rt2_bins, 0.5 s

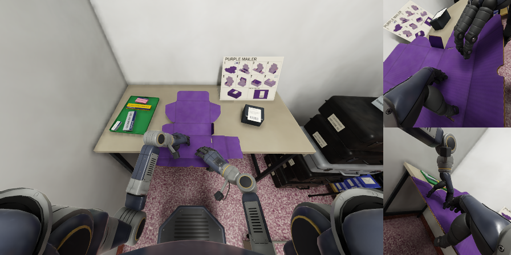R 370 -56 845, 39 35 -85, 64 56 53, 82, tips 16 -5 124, 21 92 126, 4 92 125, -13 93 122, -28 94 107. L 453 58 817, 0 2 -100, -68 73 1, 81, tips 16 -4 125, 21 -98 126, 4 -100 124, -12 -97 121, -28 -98 106. Base. Head 0 52. Camera 104 -1 1459, 62 0 -79, 0 -100 0

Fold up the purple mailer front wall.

0 151 125 133 85 177 103 0 127 118 126 128 138 127 128 138 128 128 139 128 128 136 125 128 128 128 128 128 128 41 129 130 127 128 126 128 128 128 128 128 128 128 128 128 128 128 128 128 128 128
